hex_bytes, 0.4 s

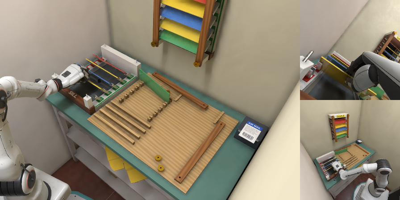R -354 937 1071, 40 77 49, 48 -63 61, 0, tips 22 55 176, 34 75 177, 13 75 177, -15 61 79, -31 60 72. Base. Camera 1034, 1 72 70, 100 -2 0

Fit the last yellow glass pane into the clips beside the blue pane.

7FF8067F8800800800FFF81080D7F38008008007FD812806800800800800800800800800800
